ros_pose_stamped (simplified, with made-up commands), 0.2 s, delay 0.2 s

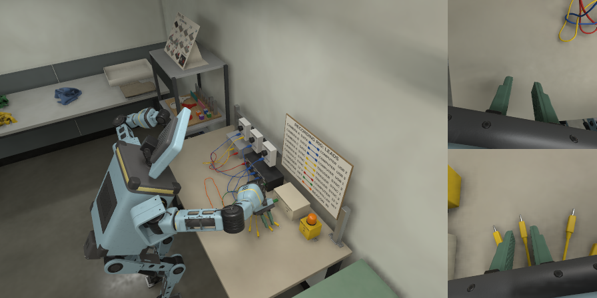R 597 -366 26, 5 -64 -77, -100 -7 -1, 25. L 384 380 146, 33 -9 -94, -25 -97 0, 31. Base. Camera 17 -1162 1310, 31 71 -63, 90 -43 -4
right_pose: {position: {x: 0.5971, y: -0.3657, z: 0.0257}, orientation: {x: 0.685, y: -0.642, z: 0.253, w: 0.231}}
right_gripper: {position: 0.0251}
left_pose: {position: {x: 0.3836, y: 0.3801, z: 0.1459}, orientation: {x: 0.977, y: -0.127, z: 0.172, w: 0.022}}
left_gripper: {position: 0.0307}
base: {forward: 0.0000, left: 0.0000, turn_left: 0.000}

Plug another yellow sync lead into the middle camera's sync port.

right_pose: {position: {x: 0.5970, y: -0.3685, z: 0.0191}, orientation: {x: 0.686, y: -0.642, z: 0.253, w: 0.231}}
base: {forward: 0.0000, left: -0.0003, turn_left: 0.000}
